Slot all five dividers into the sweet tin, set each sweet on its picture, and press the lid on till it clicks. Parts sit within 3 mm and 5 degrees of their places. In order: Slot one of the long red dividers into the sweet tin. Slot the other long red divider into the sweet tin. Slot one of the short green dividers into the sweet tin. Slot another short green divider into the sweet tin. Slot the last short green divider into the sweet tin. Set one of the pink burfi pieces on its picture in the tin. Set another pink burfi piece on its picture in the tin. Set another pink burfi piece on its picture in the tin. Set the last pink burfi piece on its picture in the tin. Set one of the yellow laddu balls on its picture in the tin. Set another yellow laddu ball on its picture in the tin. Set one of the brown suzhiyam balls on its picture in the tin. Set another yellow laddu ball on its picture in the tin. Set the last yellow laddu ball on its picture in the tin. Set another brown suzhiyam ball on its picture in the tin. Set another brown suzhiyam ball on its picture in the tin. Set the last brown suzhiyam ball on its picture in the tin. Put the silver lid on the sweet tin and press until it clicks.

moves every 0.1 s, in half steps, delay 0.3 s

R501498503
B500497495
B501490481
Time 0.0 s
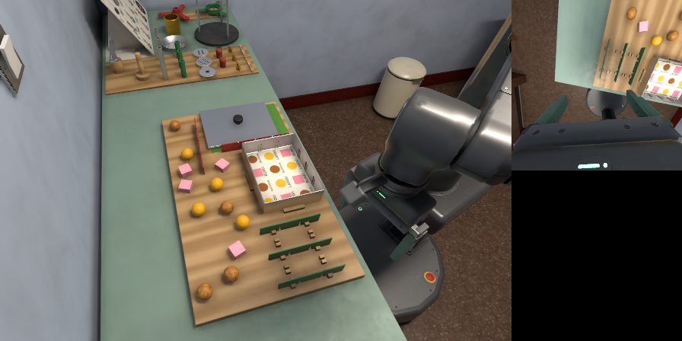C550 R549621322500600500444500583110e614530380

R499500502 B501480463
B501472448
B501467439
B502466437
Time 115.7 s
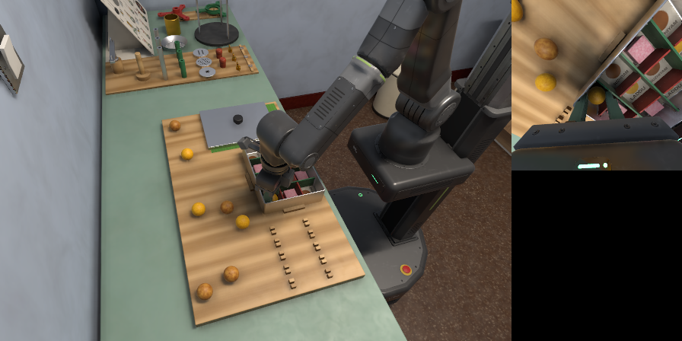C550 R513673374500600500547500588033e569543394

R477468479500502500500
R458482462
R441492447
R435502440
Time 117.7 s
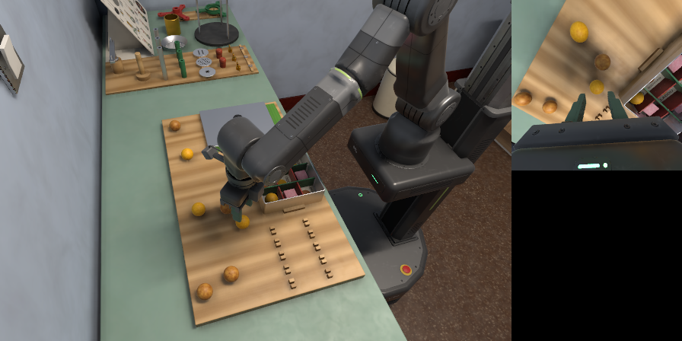C550 R495665357500600500548500588041e562550387

R502536502
R502526502
R502512502
hold
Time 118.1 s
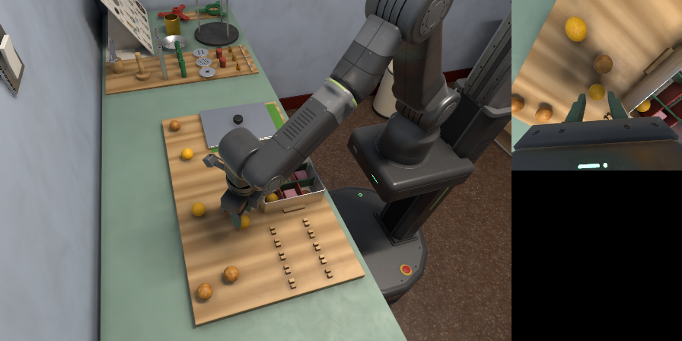C550 R494673358500600500548500588041e560553385

hold
R502498500500500500497
R500500500500500500496
R500500502
hold
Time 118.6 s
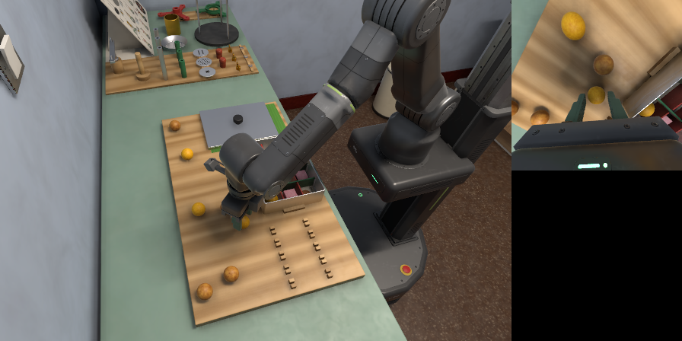C550 R495675358500600500548501588041e558554384

R502498502500502500497
hold
R502498500500500500497
hold
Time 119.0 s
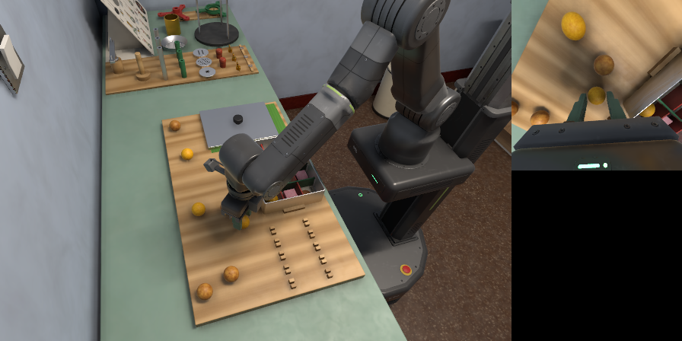C550 R494675358500600500548500588037e558554384

R502498502500500500497
hold
hold
hold
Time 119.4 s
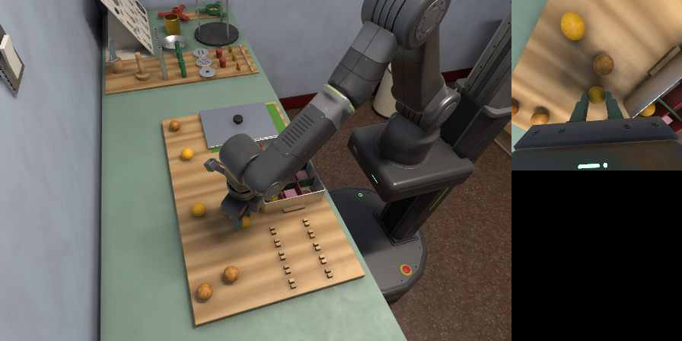C550 R494675358500600500549500587031e558554384

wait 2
R502482502
R504462504
R513436517
R526420531
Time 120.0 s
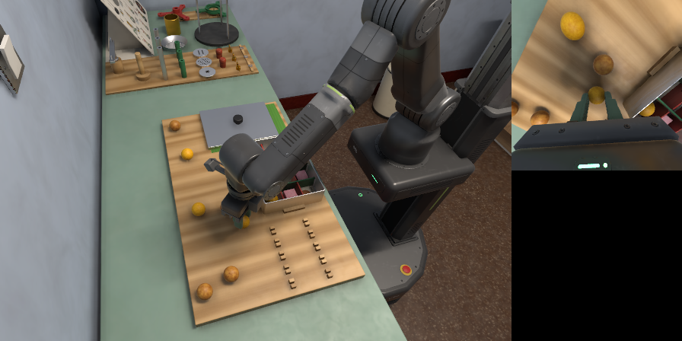C550 R495675358500600500549500587029e558554384

R547426555500498500500
R562450575
R571476588
R573492590
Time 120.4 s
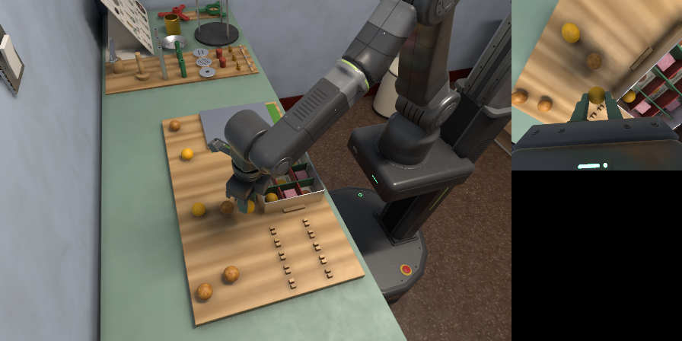C550 R498661362499600500549501587029e565547389

R571504586
R566512578500498500500
R547516557
R528518532
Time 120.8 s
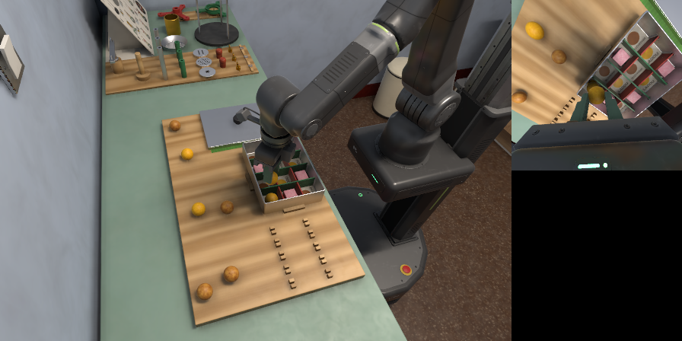C550 R514657381499600500548501588029e578537402

R511514513
hold
hold
hold
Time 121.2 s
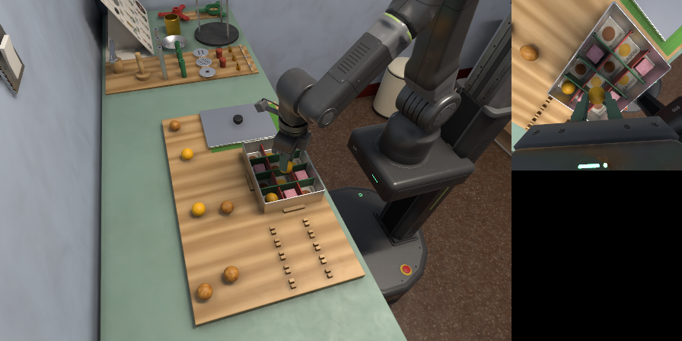C550 R522660391499600499547501588029e583533407

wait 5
R502510502
R502522502500500498500
R502530500
R500534500
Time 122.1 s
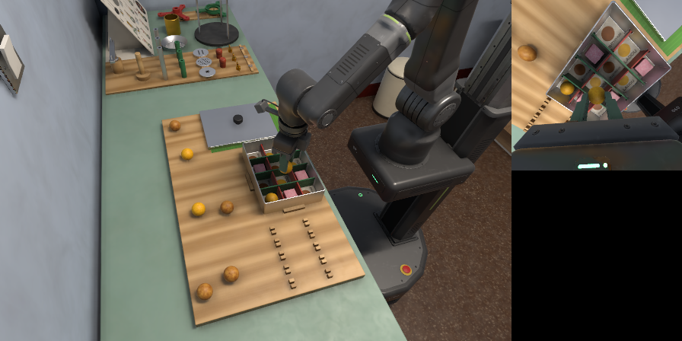C550 R522661391500600500547501588029e583533407

R502536500
R502534500
R500530500
R500524502
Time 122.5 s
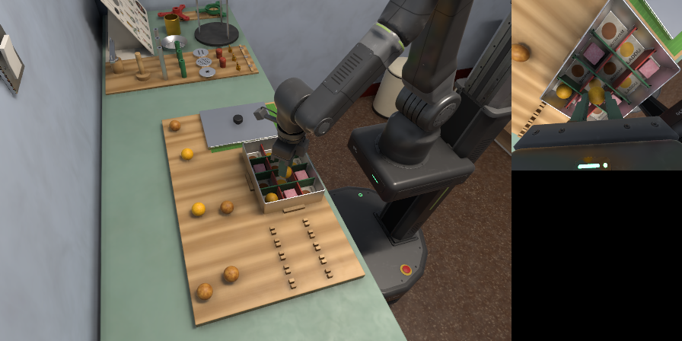C550 R522667391501600500547500588029e578536405

R502514502
hold
hold
hold
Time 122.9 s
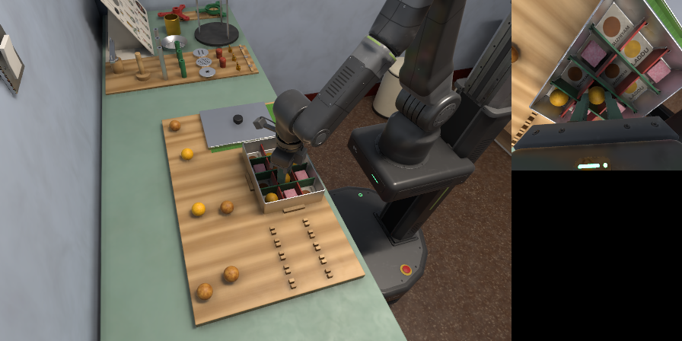C550 R522674391501600500547500588029e573539402

R502498500500502500503
hold
hold
hold
hold
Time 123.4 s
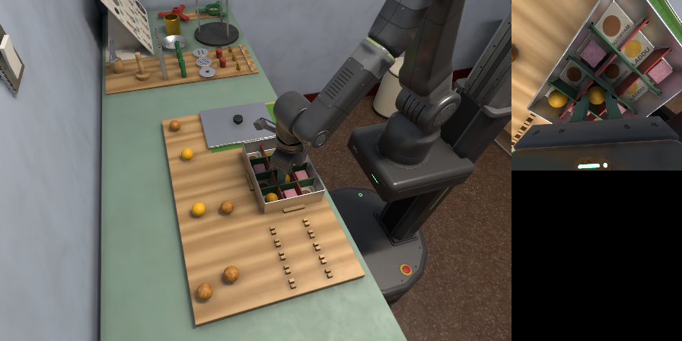C550 R522674391500600500548500588029e573539402

hold
R500486502
R500470502
R500450500
R494440496500500500509
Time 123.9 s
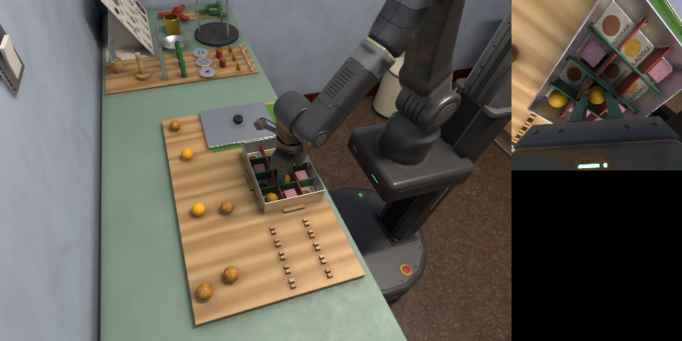C550 R522674391500600500548500588032e573539402

R469446480
R444462465
R422478454
R413490447
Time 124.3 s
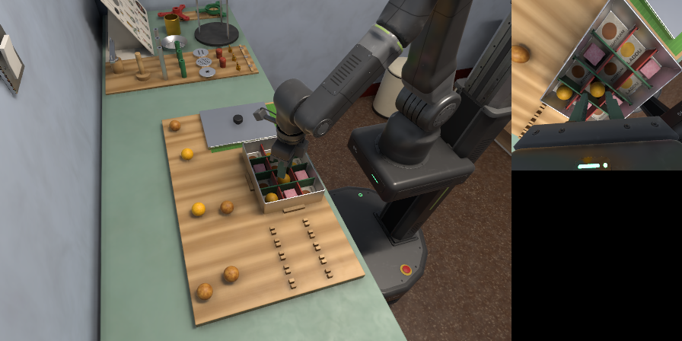C550 R522665391500600500548500588032e579535405

R411498445
R411502447
R417510449
R426520456
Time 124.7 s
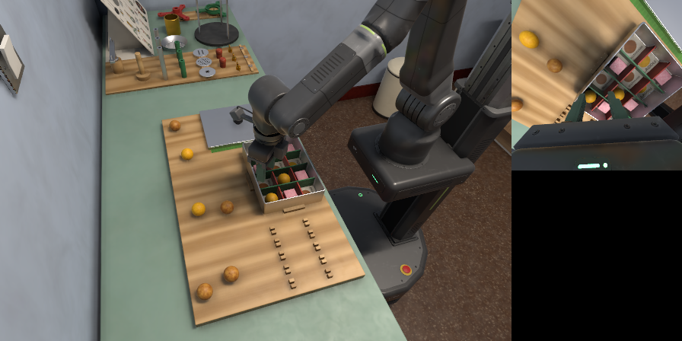C550 R506659381501600500548500588041e572539401

R451524471500502502500
R477524487
R494512496
hold
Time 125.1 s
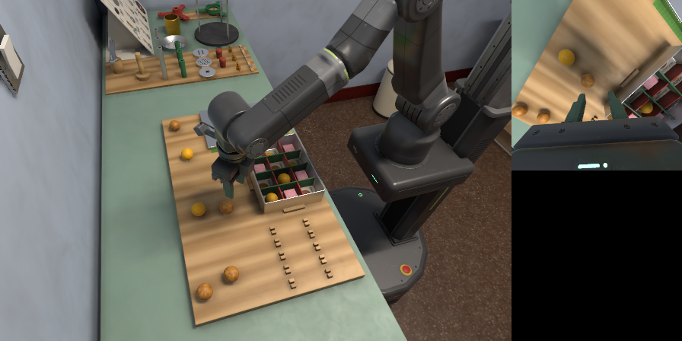C550 R488662370501600500548499588041e559549393

hold
R502500502
hold
hold
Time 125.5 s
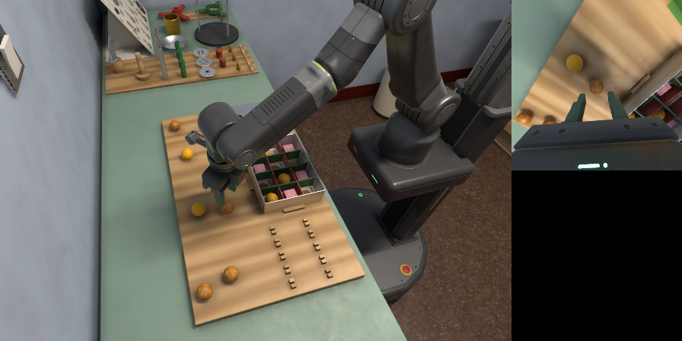C550 R484665368500600500549500587041e556552391

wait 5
R500508500
R500520500500498500500
R500534500
R500538500
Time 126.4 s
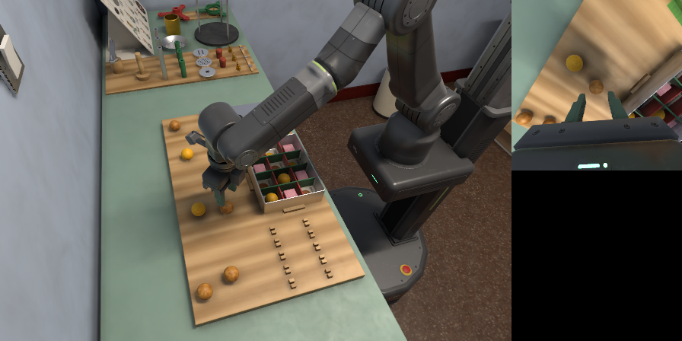C550 R484665368500600500549500587041e556552391

R502534500
R502524502
R502512502
hold
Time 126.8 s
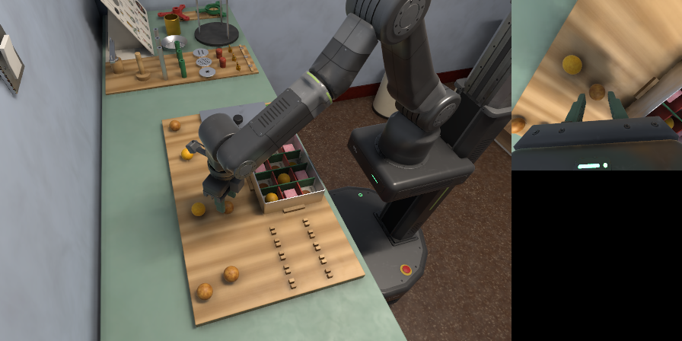C550 R484673368501600500548499588041e553555390

hold
R502498500500500502497
R500498500500500502496
hold
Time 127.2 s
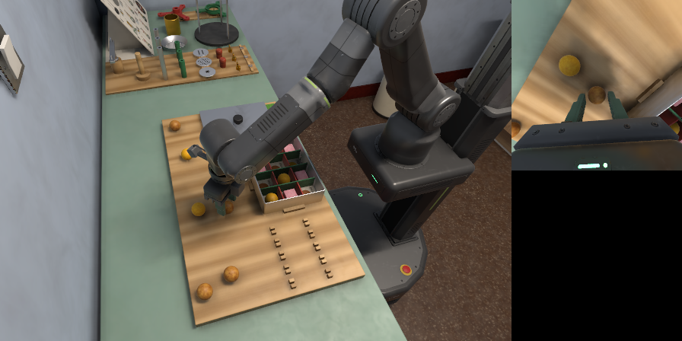C550 R484675368500600500548500588041e552557389

hold
R502500502
R502500502500500500497
hold
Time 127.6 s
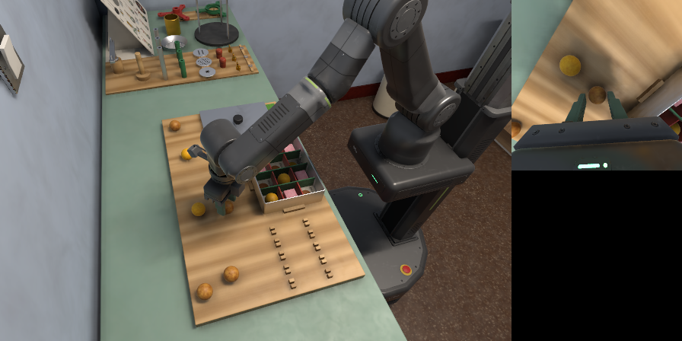C550 R484675368500600500548500588037e552557389

R502498502500500500497
hold
R502498500498500500497
hold
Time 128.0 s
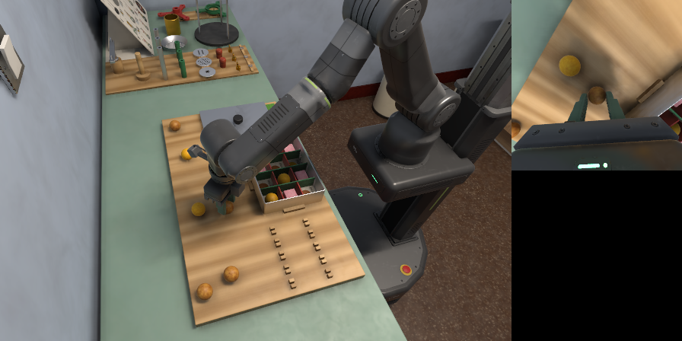C550 R484675368500600500548500588031e552557389

R500498502500500500500
hold
hold
R502498500
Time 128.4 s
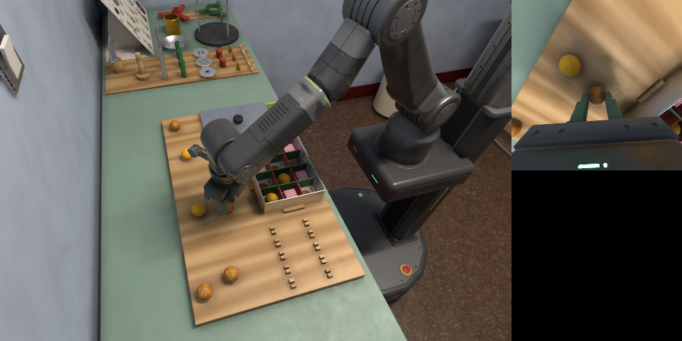C550 R484675368500600500548500588030e552557389

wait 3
R502482502
R504460504
R515432513
R533416524
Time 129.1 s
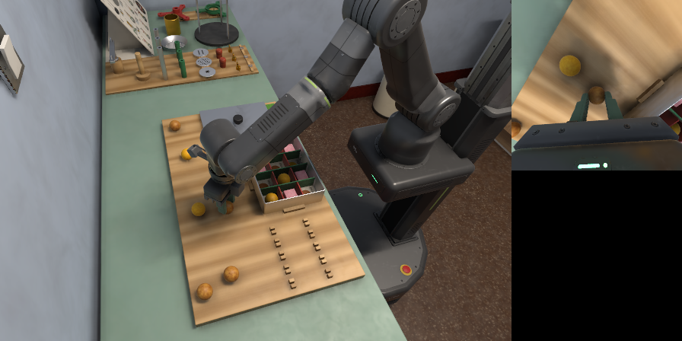C550 R484675368500600500548500588030e552557389

R558430543500502500500
R577458560
R587486567
R585502565500502500500
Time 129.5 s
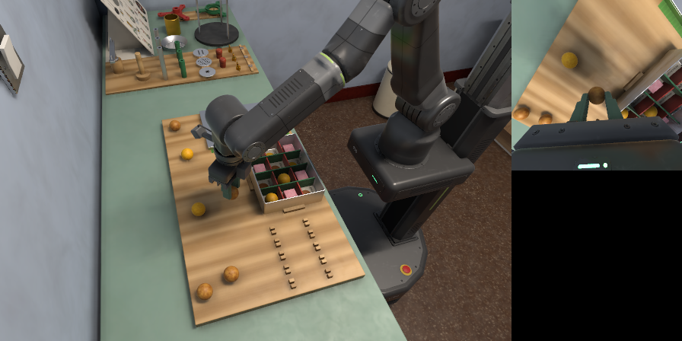C550 R489660372499600500548501588030e559549393

R562514545
R535518526
R513512511
hold
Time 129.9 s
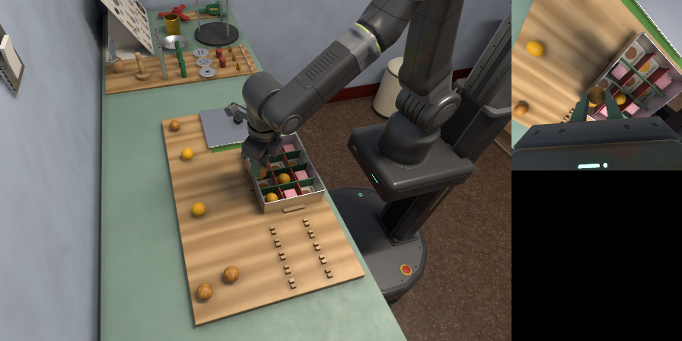C550 R506658385499600500550501587030e573539403

hold
hold
hold
hold
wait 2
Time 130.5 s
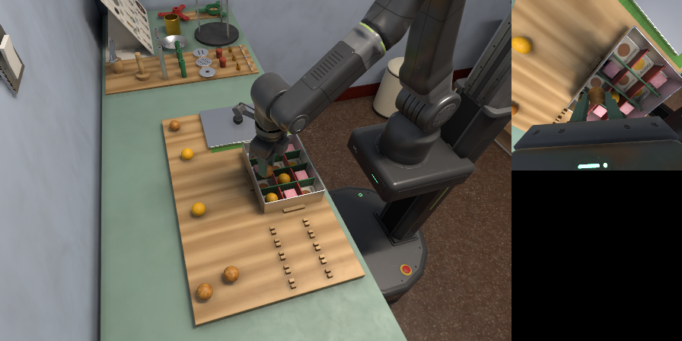C550 R509661387500600500549500587030e574538404

R504510502500502500500
R504522502
R502532502
R502534500
R502536500
R502534500
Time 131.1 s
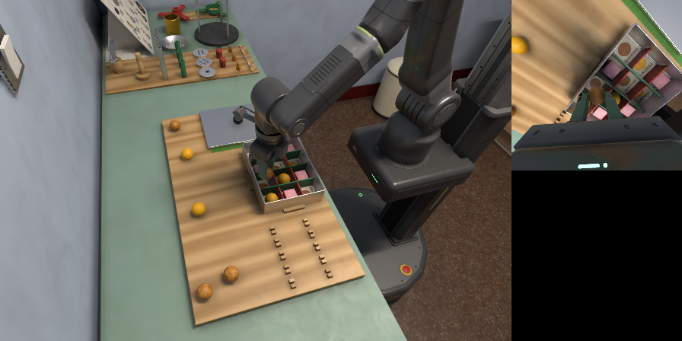C550 R509664388500600500550500586030e573539403

R502530502
R502524502
R504514502
hold
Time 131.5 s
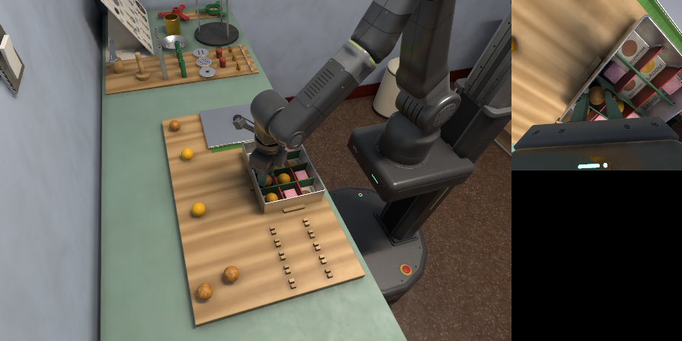C550 R509672387500600500550500586030e568542400

hold
hold
R502498500500502498503
hold
R500500500500500500500
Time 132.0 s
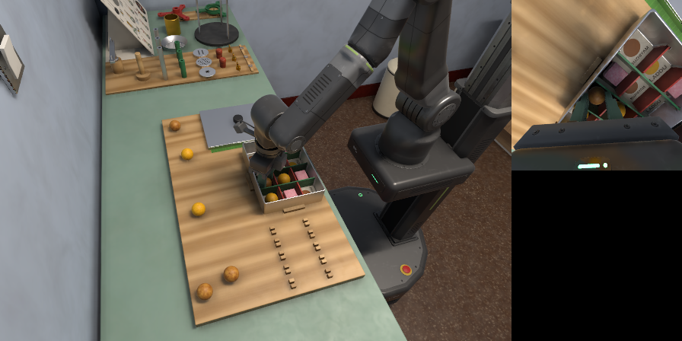C550 R509674388500600500550500586030e566543399

hold
R502498502
hold
hold
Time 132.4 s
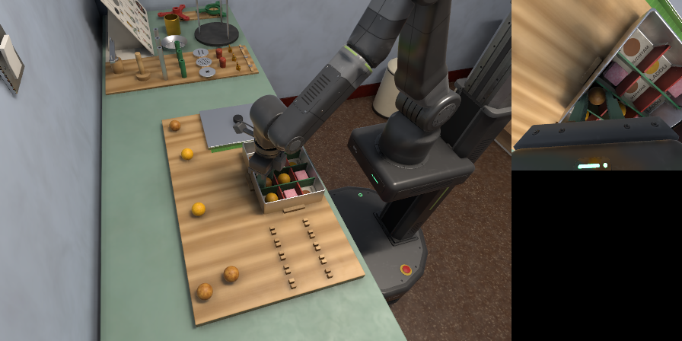C550 R509675387501600500551500586033e566543399

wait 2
R502484500
R502468500
R502448500
R498438500
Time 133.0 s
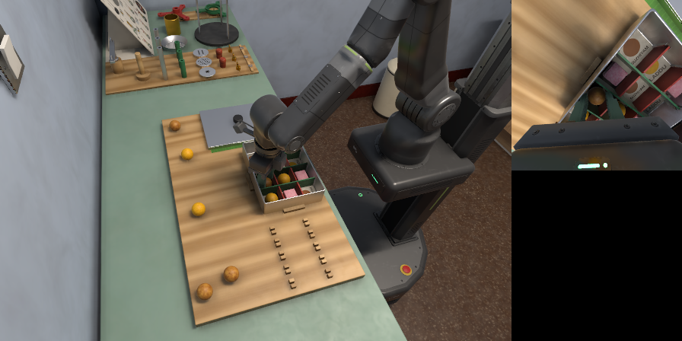C550 R509674388500600500551500586033e566543399

R490446495
R476464491500500500508
R451480477
R426488464500498500500
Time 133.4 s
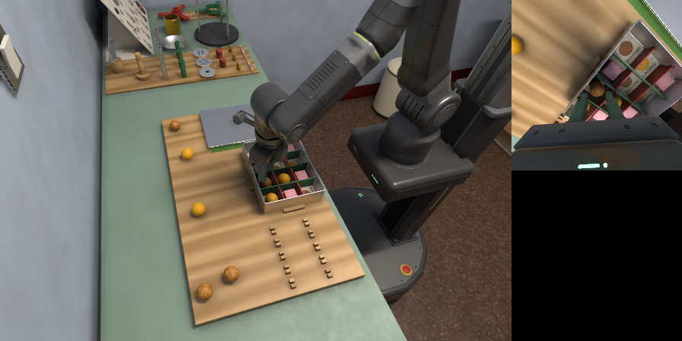C550 R509665387500600500551500586033e572539402

R412494457
R406496457500498500500
R406500457
R406504457
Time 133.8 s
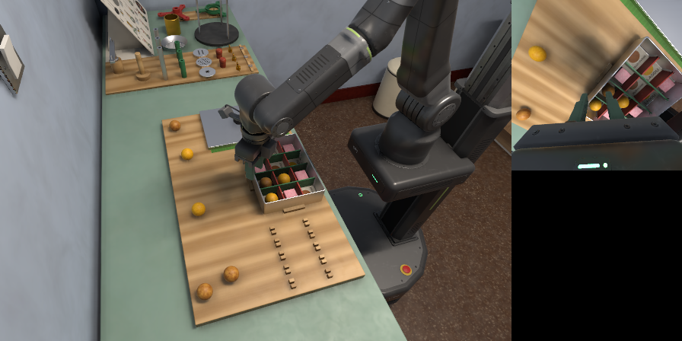C550 R499659382500600500550500586033e568542401

R414512459500498502500
R424520464
R449526475
R477524489
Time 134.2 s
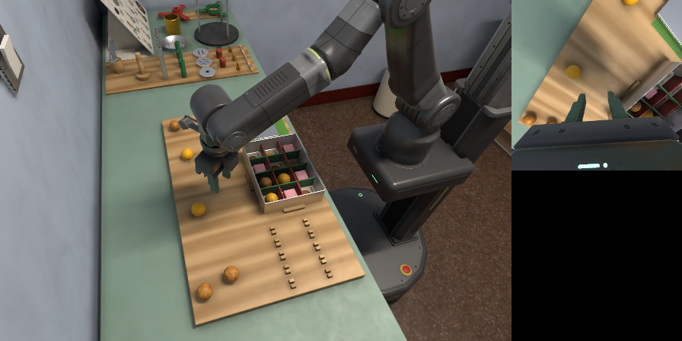C550 R478659373501600500549499587041e554553394

R494512498
hold
hold
hold
